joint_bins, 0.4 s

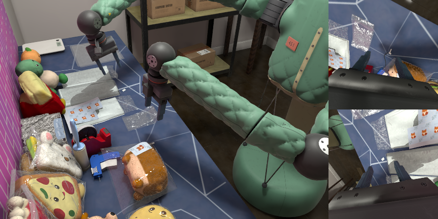R joints 113 38 -119 77 -60 92 -55, 878 -307 896, -27 2 -96, 96 -5 -27, 60. L joints 81 26 -70 95 -102 100 -108, 829 5 878, 10 -8 -99, -11 99 -9, 70. Torso joints 475. Camera 1140 713 1488, -35 -70 -62, -90 45 0

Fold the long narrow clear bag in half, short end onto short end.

128 128 128 128 128 128 128 138 128 121 124 127 126 128 127 129 128
